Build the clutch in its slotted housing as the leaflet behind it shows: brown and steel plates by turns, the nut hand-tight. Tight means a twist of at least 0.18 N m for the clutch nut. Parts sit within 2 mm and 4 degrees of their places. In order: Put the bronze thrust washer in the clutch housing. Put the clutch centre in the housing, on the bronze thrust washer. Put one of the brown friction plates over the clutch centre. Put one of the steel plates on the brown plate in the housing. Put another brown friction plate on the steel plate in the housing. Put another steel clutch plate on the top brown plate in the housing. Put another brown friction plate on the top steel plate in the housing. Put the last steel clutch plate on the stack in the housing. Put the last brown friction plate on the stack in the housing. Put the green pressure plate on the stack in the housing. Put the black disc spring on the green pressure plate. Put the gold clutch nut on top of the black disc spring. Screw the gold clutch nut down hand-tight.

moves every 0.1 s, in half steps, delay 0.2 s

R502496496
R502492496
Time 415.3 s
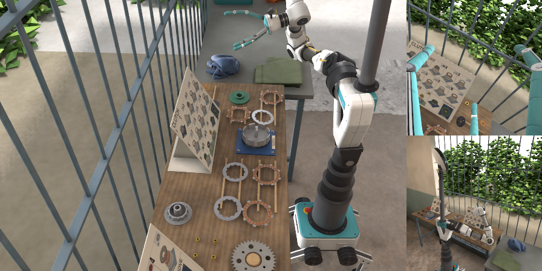C543 R521707623403523490493511599175t500404700i583548700m417548700e608760680

R504482495e511494498
R504466495e519478500
R507450496501500502500e524460501
R506436494e526442505
R502428496e525432506
R500428496e522432505
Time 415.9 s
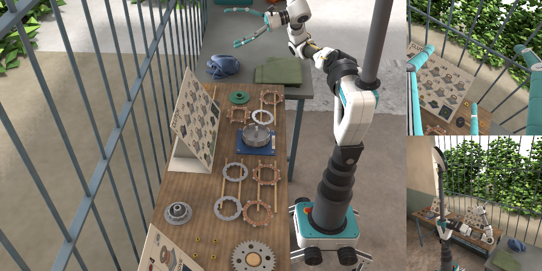C543 R521702623403522490493511599175t500404700i583548700m417548700e612753681

R501436497e514446500
R501446494e510458496
R500446496e508460497
R500448496e507460496
R502448496e507462496
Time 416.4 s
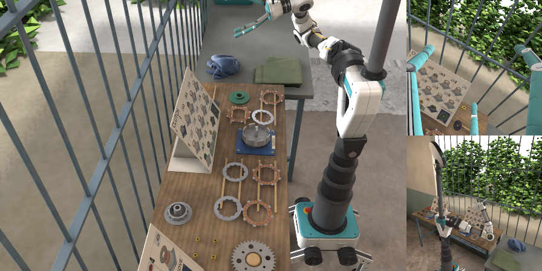C543 R521689623403522490493511599175t500404700i583548700m417548700e616738682

R501450494e504466495
R500450496e504464495
R500450496500500500500e504466495
R500446496e505462497
R502444496e505460497
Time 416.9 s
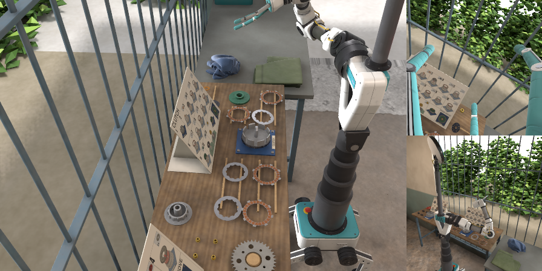C543 R521680623403522490493511599175t500404700i583548700m417548700e618727683

R502444496e505460497
R501450494e504466495
R501460494e502480492
R501474494500500500500
hold
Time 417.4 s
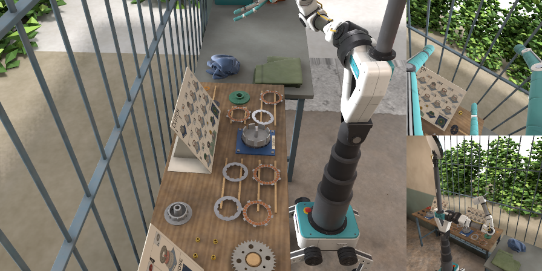C543 R521670623403523490493511599175t500404700i583548700m417548700e620716683

hold
hold
hold
B502506506
B507519517
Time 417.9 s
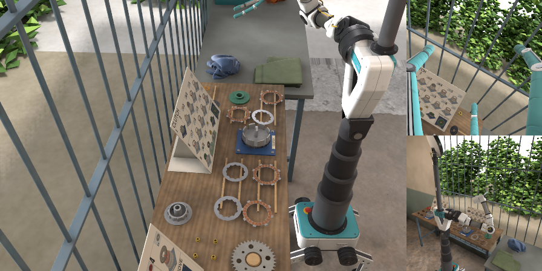C543 R521668623403523490493511599175t500404700i583548700m417548700e620715682

B512536531
B515549541
B517555547
R500486470 B517554547
R502486486 B515546541
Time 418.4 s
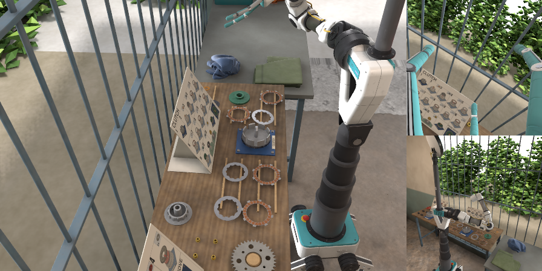C543 R506669593405523480482512598175t500404700i583548700m417548700e599711663

B511533531
B506516517
hold
R502504529
hold
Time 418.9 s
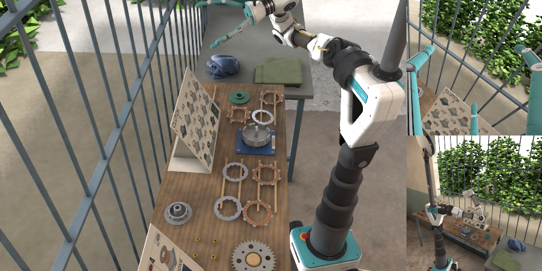C543 R497667561407523471473510596175t500404700i583548700m417548700e581717642

hold
hold
hold
hold
hold
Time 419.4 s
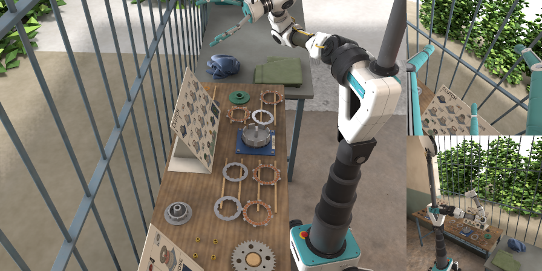C543 R497668566407523471473512596175t500404700i583548700m417548700e582715643

hold
hold
hold
hold
R501504504501500497500t500501500i499500500m501500500
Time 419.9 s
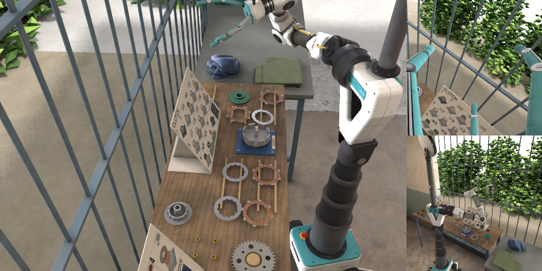C543 R497668565407523471473511596175t500404700i583548700m417548700e582715643

R502514512502500495500t500506502i492496503m508496503
R500532528503500490500t500502500i498499500m502499500
R499550543505500485500t500504501i495497502m505497502
R496564557506500481500t500517504i479487505m521487505
R496572563507500478500t500502499i499499499m501499499
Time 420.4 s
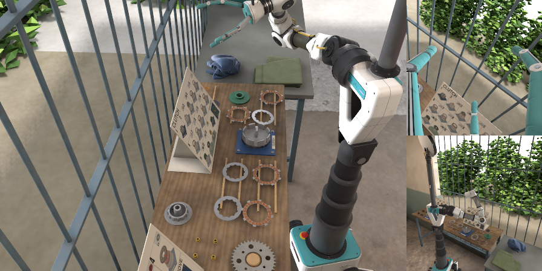C543 R496672569408527471473511596171t500407700i579546701m421546701e582721642

R495576568508500476500t500499498i504502497m496502497
R495578568508502476500t500496496i507504495m493504495
R495578568508502476500t500502499i496498498m504498498
R495578568508502476500t500506500i492495499m508495499
R495578568508500476500t500506500i496498500m504498500
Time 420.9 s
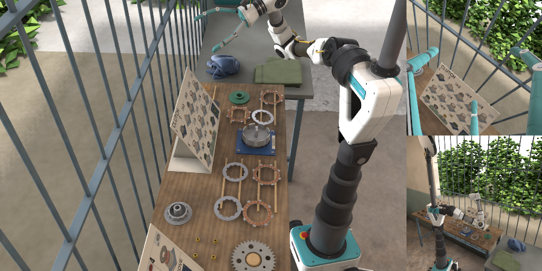C543 R495689583414542473475511596156t500414699i573542700m427542700e586734638

R495578568508500476500t500507500i496498500m504498500
R495578568508500476500t500505500i496498500m504498500
R495578568508502476500t500507500
R494578570508502476500i496498500m504498500
R494578569508500476500t500507500i496497500m504497500
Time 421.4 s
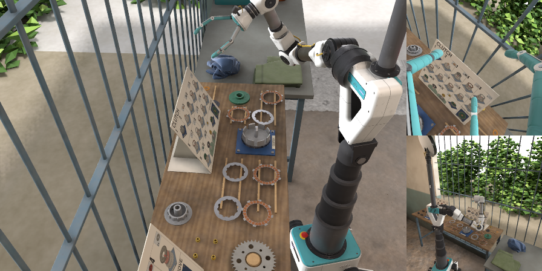C543 R494707598422558475477510597138t500424700i565537699m435537699e592740636

R494578569508500476500t500505500i496497500m504497500
R494578569508500476500t500507500i494496500m506496500e521510499
R494578569509502478500t500505500m505498500
R494578569509502478500t500507500i494497500m506497500
R494580569509500478500t500505500i495498500m505498500
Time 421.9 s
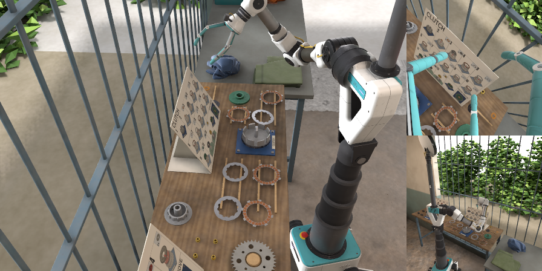C543 R493724612433571478478509597120t500434699i558533699m442533699e596742636

R494580570508500476500t500507500i494497500m506496500
R494580569508500476500t500505500i495497500
R494580569508502476500t500507500i494496500m506496500
R494578569509502478500t500505500e502484510
R494578569509500478500t500507500i494497500m506497500e497482510
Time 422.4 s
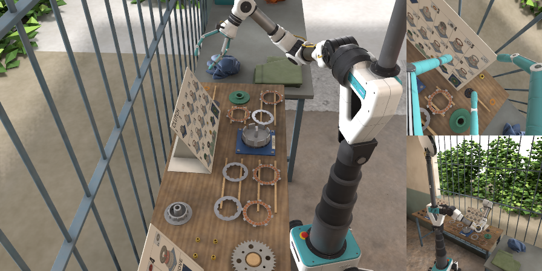C543 R492741627446582482479507598102t500443699i550529699m450529699e599740638

R494580569509500478500t500505500m505498500e493480511
R492578569508500476500t500507500i494497500m506497500e490474512
R494580569508502476500t500505500
R494580569508500476500t500507500i494496500m506496500
R494580569511500477500i491495500m509495500
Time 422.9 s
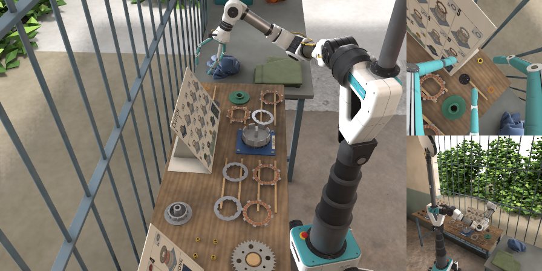C543 R491758641460591487480506598083t500453699i542524699m458524699e598735640

R492580569509500478500t500507500i494496500m506496500
R492580569509500478500i496498500m504497500e463472503
R492580569509502478500t500507500i496498500m504497500e454476498
R494580569509500478500t500505500i496498500m504498500e446482492
R494580569509500478500t500507500i494496500m506497500e438484487
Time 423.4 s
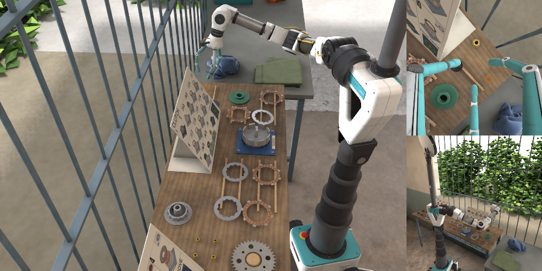C543 R490776656476597491481504598064t500462699i534520699m466519699e592729642

R494580569509500478500t500505500i491495500e428488480
R494580569509500478500t500507500i494496500m506497500e417492471
R492578565509500479500t500505500i496497500
R494570560509500479500t500505500i496497500m504497500
R496554546509500484500t500505500i496498500m504497500
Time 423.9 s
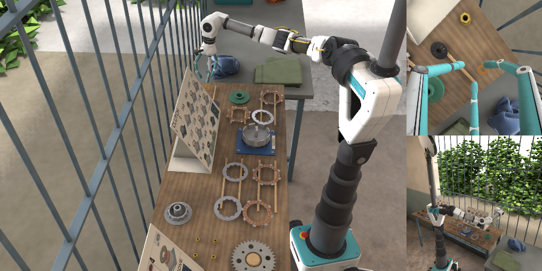C543 R489793671492600496481502598044t500473700i525514699m474515699e578727638

R499536530507500489500i496498500m504497500
R501518515504500494500t500502500m502499500
Rt500508498i490494497m510495497
Rt500501500i499500500m502499500
Rt500499501
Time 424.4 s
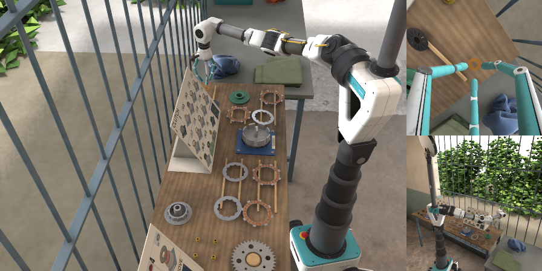C543 R488802678500600499481501598030t500479699i518510699m480511699e568724634

Rt500496501
Rt500498500
R505500496500502500500
R505510496500504500500
R505524496500506500500
R504540494500508500500
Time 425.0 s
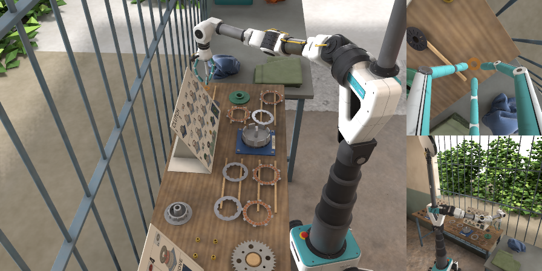C543 R488802678500600500482500598031t500478699i519511699m481511699e567725633

R504546494501508502500
R504542494
R505532496
R507522497
R505514496
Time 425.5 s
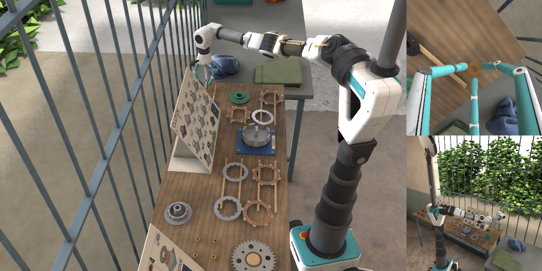C543 R488810678500600500486500599031t500477699i519511699m481511699e566727631

hold
hold
Ri501500500
hold
Ri501500501m499501501
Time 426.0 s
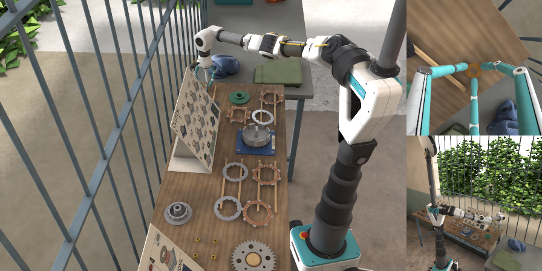C543 R488812678500600500486500599031t500478699i519511699m481511699e565727631

Rt500502501i499499501m501500501
Rt500508500i494496500m506497500
Rt500506500i496497500m508495500
Rt500506500i495497500m504497500
Rt500505500i496498500m504498500
Rt500501500i499500500m501500500
Rt500507497i492495497m509495497
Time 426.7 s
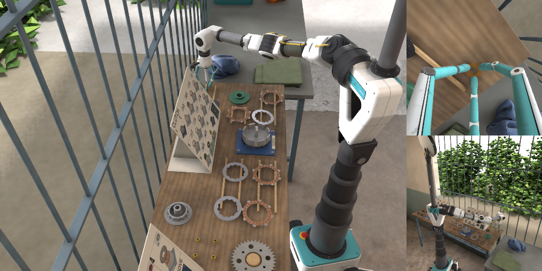C543 R488812678500600500486500599022t500484700i515509700m484509700e565727631

Rt500512495i484491494m516490494
Rt500517494i478488491m522487491
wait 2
R507494495
R507486495
R510476488
R515466477500502500500
R528464453
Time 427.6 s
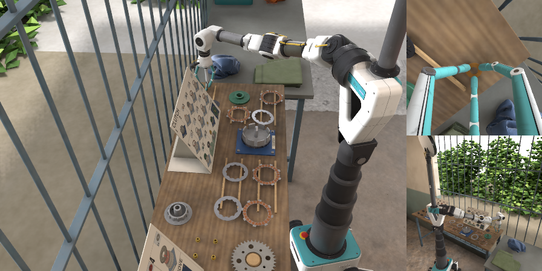C543 R488812678500600500486500599021t500484699i515509699m484509700e566727632

R542464429e574530526
R553466401e590528530
R563466383e595522531
R568466372e590512529
R568468368e581508523
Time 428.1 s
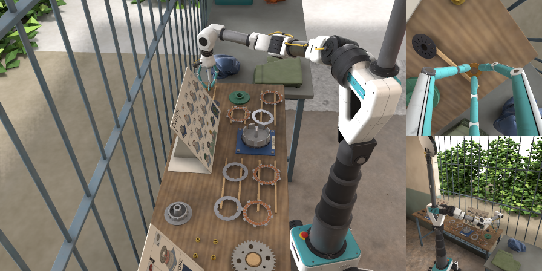C543 R494806667500600501487499599021t500484699i515509699m484509700e583731638

R569466370e570506517
R567466370e560508512
R567466370e551512506
R567468370e544510505
R566468373e538492509
